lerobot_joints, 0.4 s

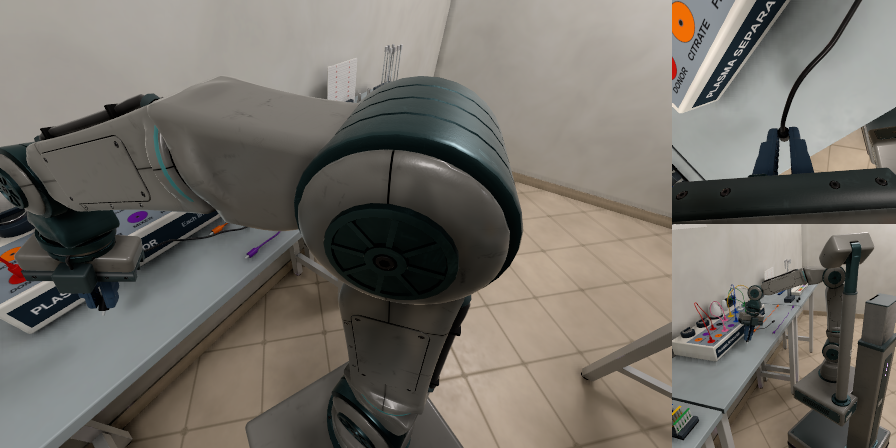R joints -22 -2 20 108 13 58 52, 356 323 93, 8 32 -94, -26 -91 -33, 11. Torso joints 286. Base. Camera -4 110 452, 64 -35 -69, -49 -87 0
{"j1.pos": -21.6, "j2.pos": -1.6, "j3.pos": 20.1, "j4.pos": 108.0, "j5.pos": 13.4, "j6.pos": 57.8, "j7.pos": 51.7, "grip.pos": 10, "t1.pos": 285.9, "forward.pos": 0.0, "left.pos": 0.0, "turn_left.pos": 0.0}

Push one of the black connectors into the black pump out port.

{"j1.pos": -18.6, "j2.pos": -3.2, "j3.pos": 16.6, "j4.pos": 104.7, "j5.pos": 3.5, "j6.pos": 54.4, "j7.pos": 33.5, "grip.pos": 0, "t1.pos": 285.9, "forward.pos": 0.0, "left.pos": 0.0, "turn_left.pos": 0.0}
